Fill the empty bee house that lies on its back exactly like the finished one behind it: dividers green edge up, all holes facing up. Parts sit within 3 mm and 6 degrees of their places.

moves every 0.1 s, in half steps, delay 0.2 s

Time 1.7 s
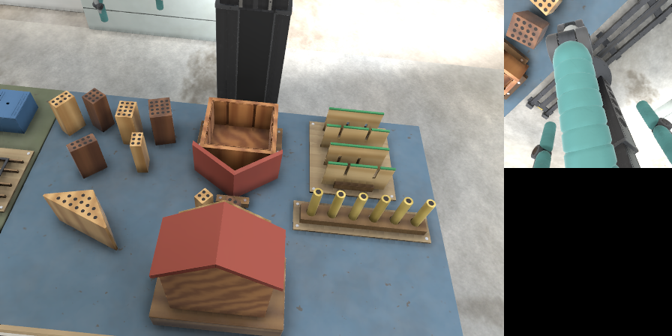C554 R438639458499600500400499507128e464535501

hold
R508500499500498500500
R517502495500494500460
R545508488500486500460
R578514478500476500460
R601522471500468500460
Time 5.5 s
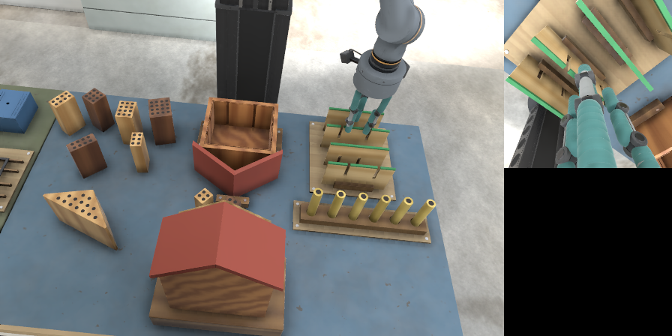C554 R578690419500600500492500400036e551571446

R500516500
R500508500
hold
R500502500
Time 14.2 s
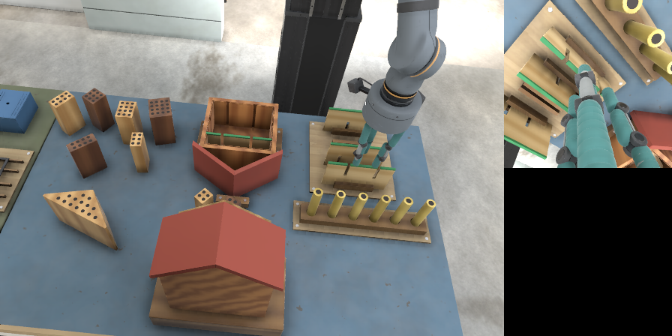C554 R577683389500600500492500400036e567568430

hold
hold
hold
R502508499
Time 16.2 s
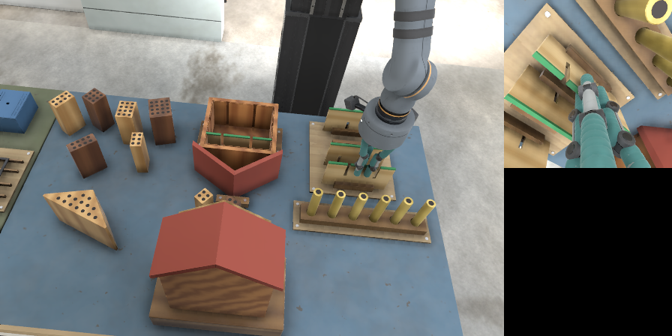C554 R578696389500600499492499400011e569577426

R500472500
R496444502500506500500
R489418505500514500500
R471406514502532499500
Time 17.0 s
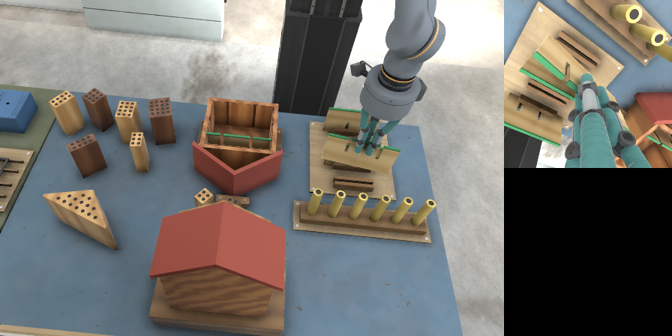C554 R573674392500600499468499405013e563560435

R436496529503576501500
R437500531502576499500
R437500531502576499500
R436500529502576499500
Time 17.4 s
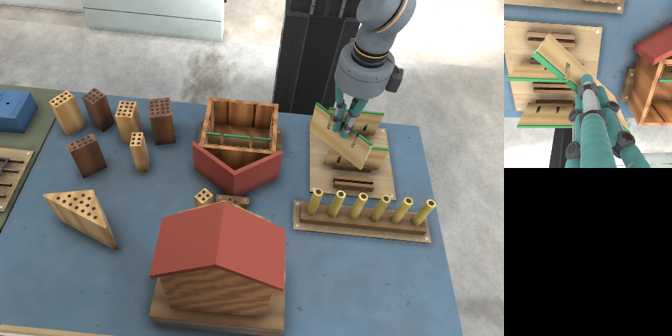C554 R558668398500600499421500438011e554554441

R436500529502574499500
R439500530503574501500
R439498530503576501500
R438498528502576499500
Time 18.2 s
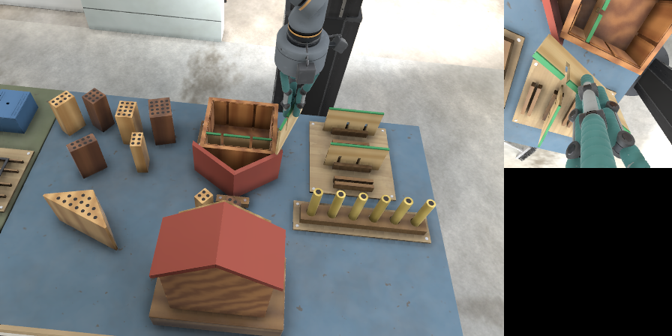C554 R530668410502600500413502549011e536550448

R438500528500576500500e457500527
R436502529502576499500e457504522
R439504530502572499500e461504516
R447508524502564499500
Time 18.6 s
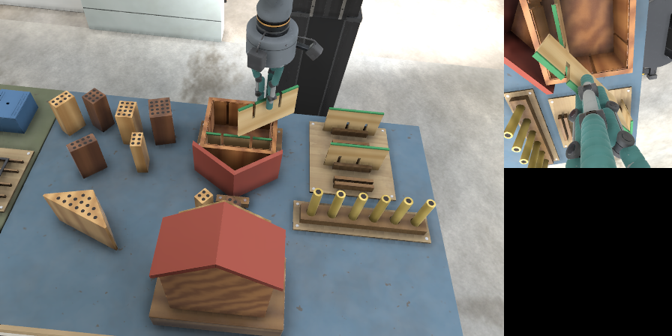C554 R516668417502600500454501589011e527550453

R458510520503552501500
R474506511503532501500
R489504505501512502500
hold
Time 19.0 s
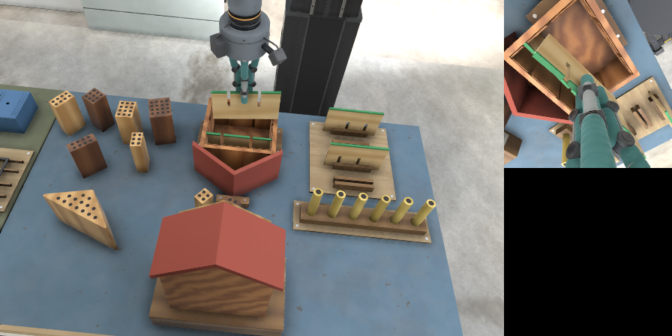C554 R504670422504600500502500600011e519551455

R500500500500500500500
hold
hold
R499504498499500498500
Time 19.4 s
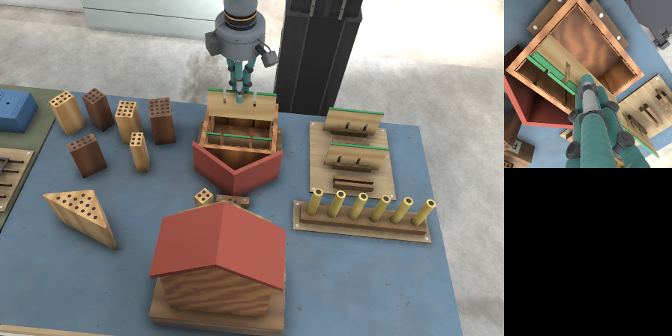C554 R503670423503600500508500600011e518551455

R501506497498500496500
R501508497
R500510500
R498508501
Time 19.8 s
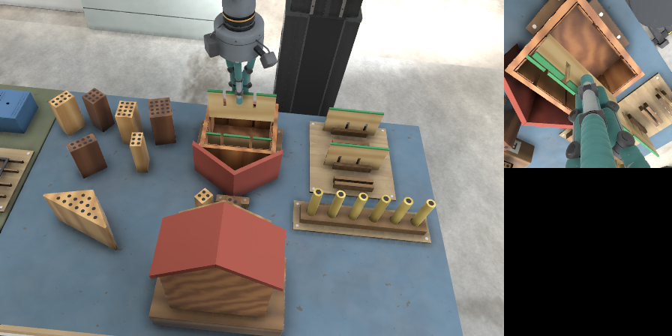C554 R503671423505600500508500600011e517552455

R498508501
R498510501
R500512500499500503500
R504520500500500506500
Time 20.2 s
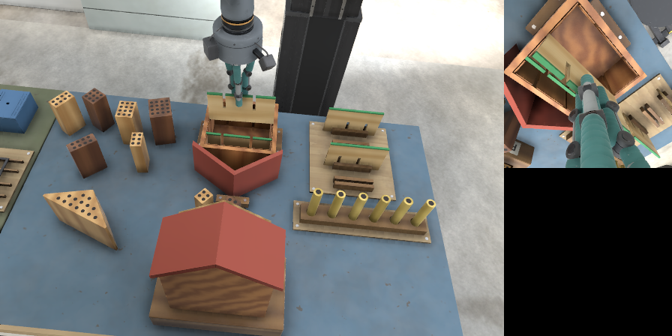C554 R502673422505600500508500600011e516553454

R506530500500500506500
R504540498502500504500
R500548500
R500552500
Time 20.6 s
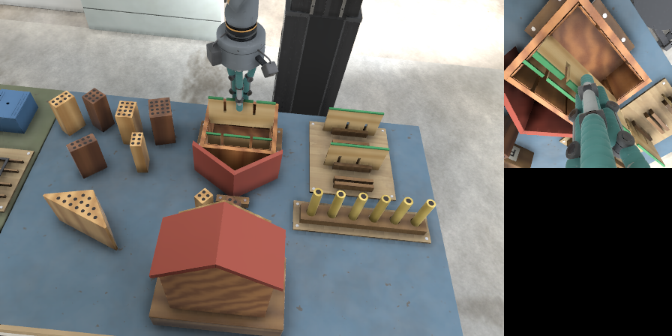C554 R503678422502600499508500600010e517555451

R501552502
R500544500
R500534500
R500522500
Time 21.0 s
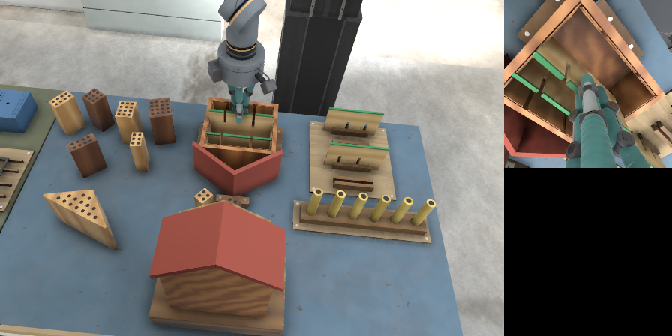C554 R503689422501600500508500600010e514563445

R500514500500500500510
hold
R500502500
hold
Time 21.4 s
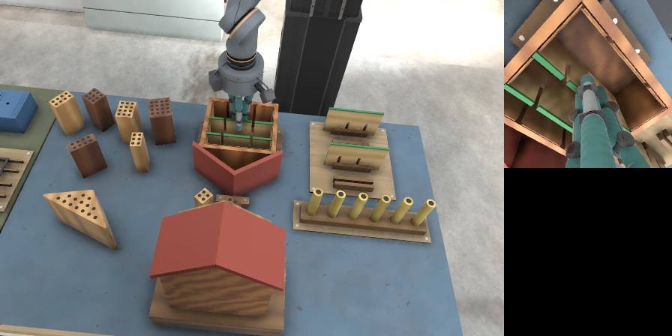C554 R503695422501600500508500600011e513567443

hold
hold
hold
hold
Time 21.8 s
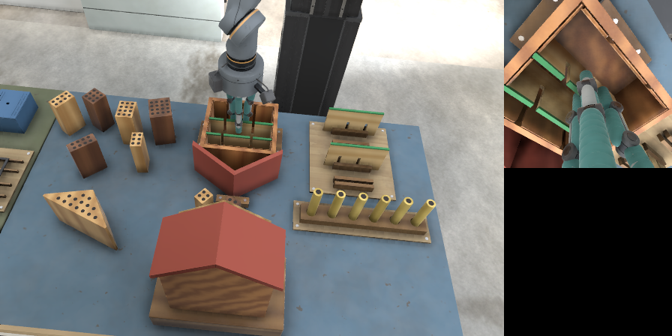C554 R503695422501600500508500600021e513567443

R500488500
R500472500
R506456500
R516448497
R544464490
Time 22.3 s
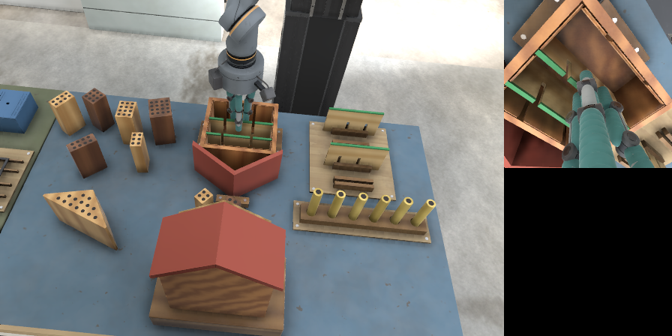C554 R503692422501600500508500600021e514565444

R571486483501500502515
R595498479
R607502477
R611502475
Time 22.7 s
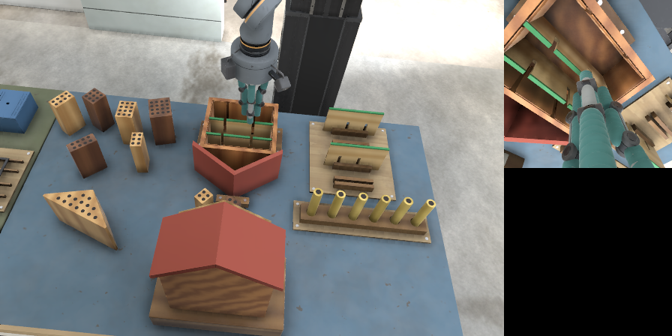C554 R512685420501600499508501600021e522558445

R610502478
R609502476
R609502476
R609502476500500500500
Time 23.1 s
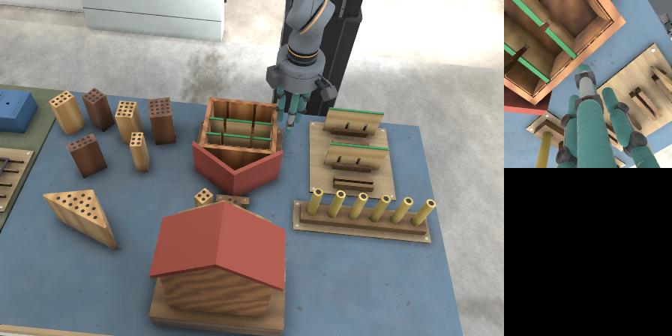C554 R537685415500600500508500600036e540557438

R607502477
R609502476
R607502477
R605502476
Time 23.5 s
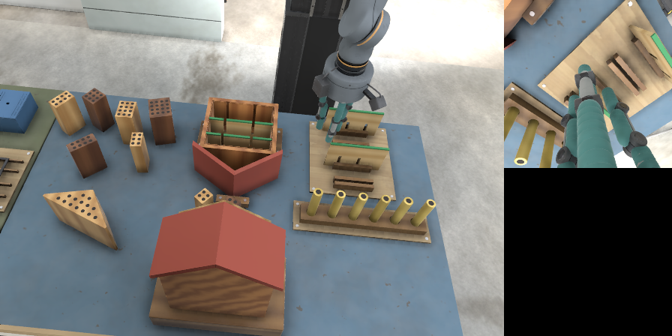C554 R561685410500600500508500600036e560557433

R593502478e564512497
R566500486e543510499
R534500492e523504499
R511500495e506500500
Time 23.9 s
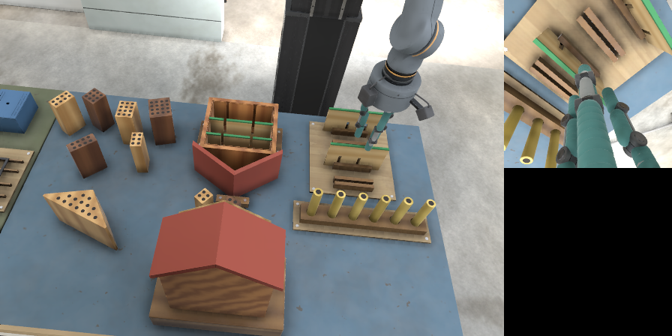C554 R584686406499600500508500600036e577560431

R504500498e499500503
Re495498504
hold
hold
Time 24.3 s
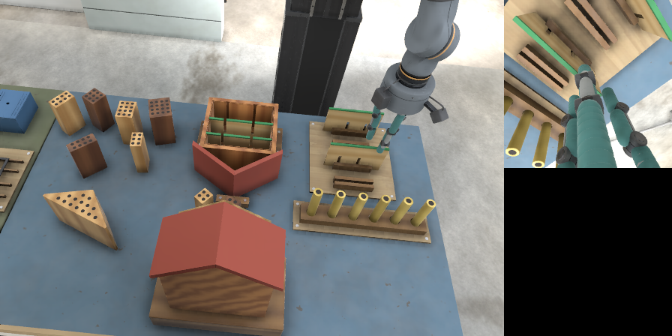C554 R589686405500600500508500600036e580560431

R500510500
R500520500
R499530498
R499536498
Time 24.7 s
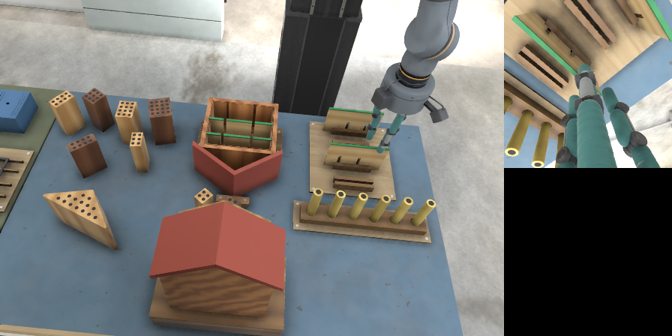C554 R589687405500600500508500600036e580561431

R500534500498500501500
R500524500498500501464
R501512502
R500506500
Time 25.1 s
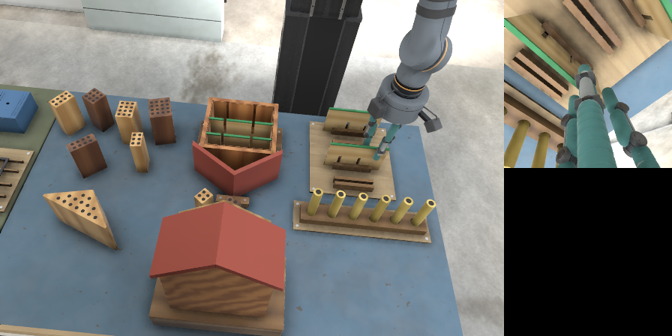C554 R589694405500600499508501600036e582566428

hold
hold
hold
hold
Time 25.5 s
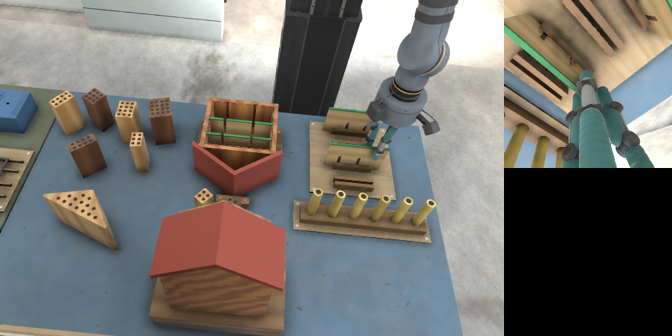C554 R589696405500600499508501600017e582568427

hold
hold
R500486500
R498466501
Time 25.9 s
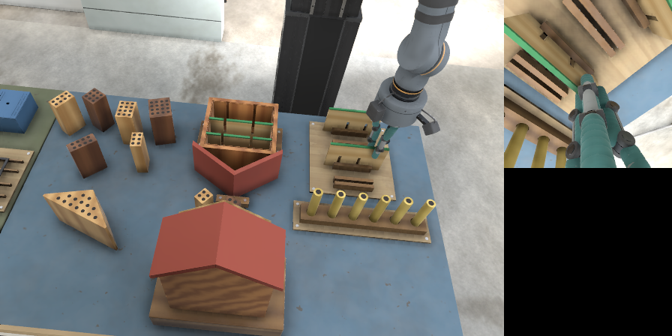C554 R589696405500600499508501600011e582568427

R489436505500494500500
R472412510500484500500
R439404521500464500500
R408412530501446502500
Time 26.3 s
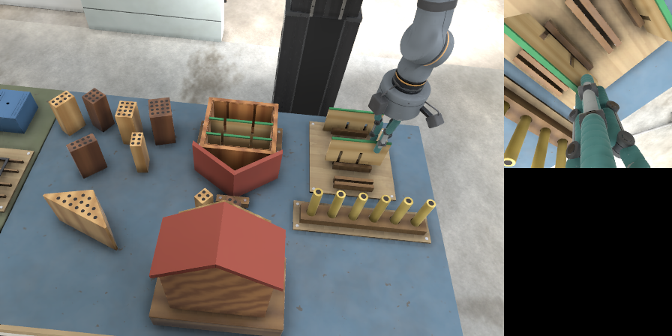C554 R588688405500600499506501600011e580561431

R392442537501438502500
R384470540501432502500
R384490540501432502500
R384498538501434502500
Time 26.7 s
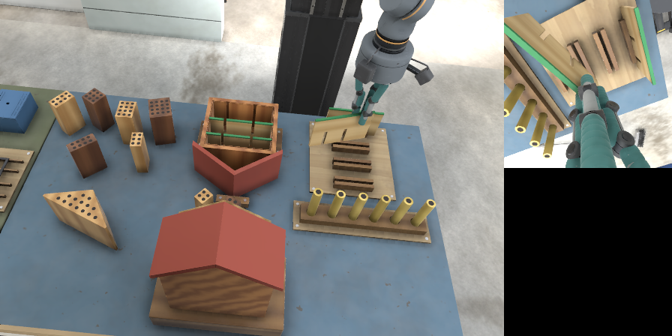C554 R570670411500600497470503595011e564547445

R385500537499432503500
R386500539499432503500
R386502539500432504500
R387502536500434504500
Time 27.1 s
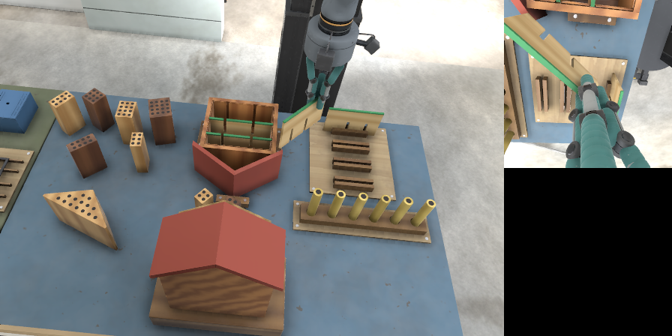C554 R544669419500600496426503568010e545545452

R395506535499438503500
R411508531499446503500
R445508519499466503500
R477506507499486503500
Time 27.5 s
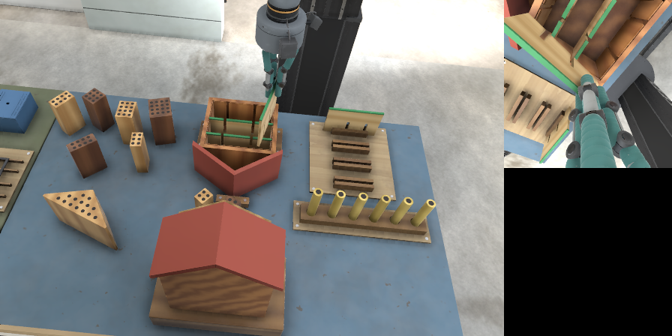C554 R519669427501600496403502524010e528546460

R494502500
R499500498501498502500
hold
hold
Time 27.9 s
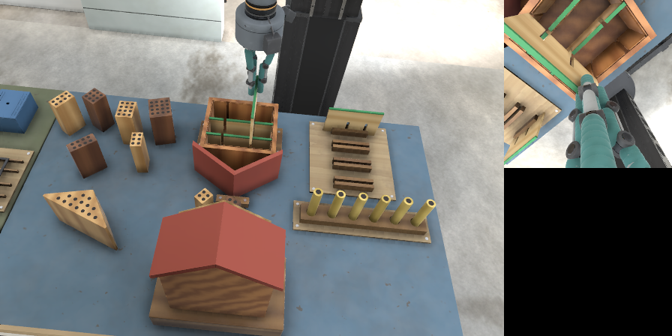C554 R511671429500600495400501508010e522547462

R502504499
R504508498498500501500
R502510499
R500510500
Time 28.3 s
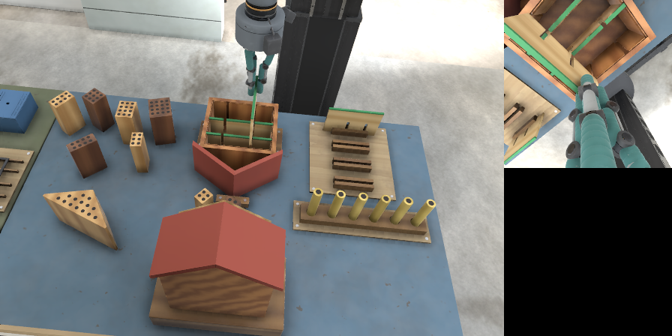C554 R511671429500600496400500508010e522547461

R499510503
R500508504
R501508502502500499500
R502510499
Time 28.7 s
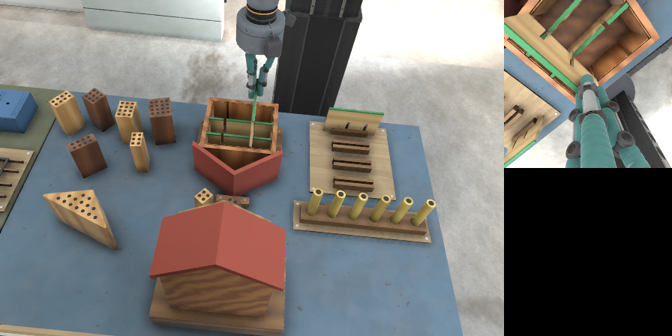C554 R512673429500600495400500508010e522548460

R499508498503500501500
hold
hold
hold
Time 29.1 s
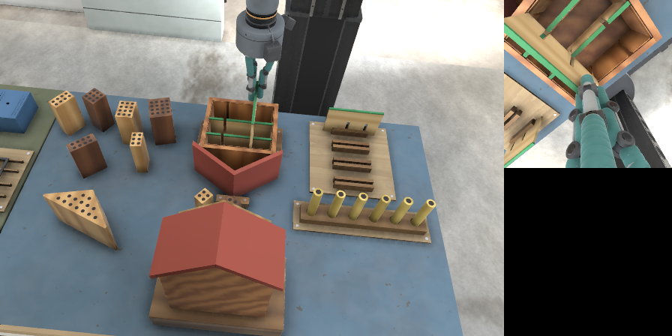C554 R512675429500600496400500508010e522550458

R501506497502500499500
R500516496504500500500
R500530496
R501544497502500499500
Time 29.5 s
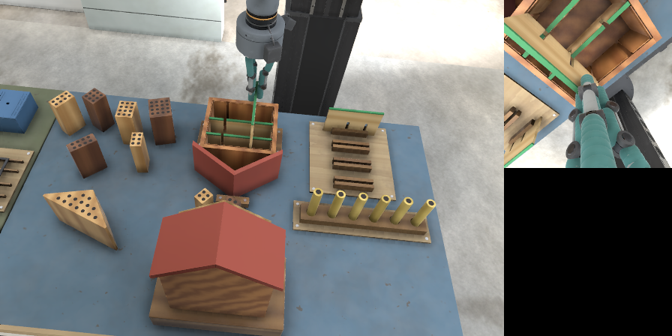C554 R512676429500600497400500508010e522550457

R500554500
R498560501
R500552500
R500540500
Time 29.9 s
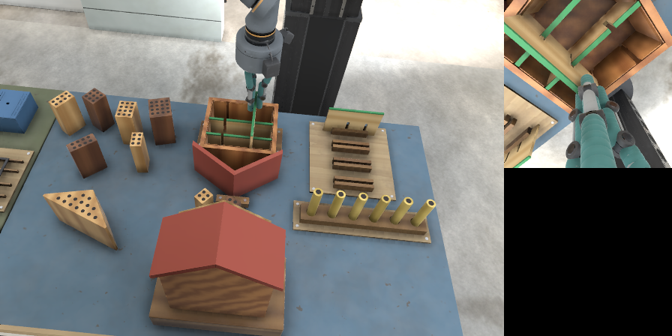C554 R512685428500600500400500508010e520557450

R500526500
R500514500500500500510
R500506500
R500504500
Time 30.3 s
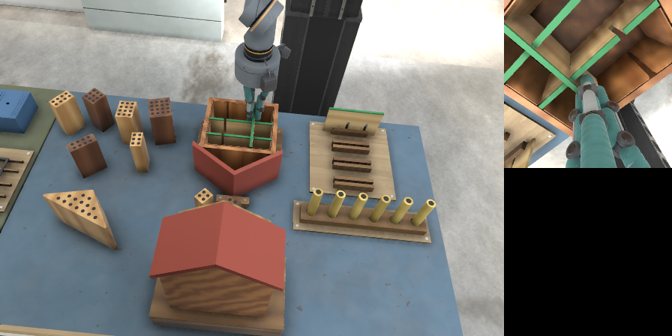C554 R512695428500600499400500508010e518565445

hold
hold
hold
hold
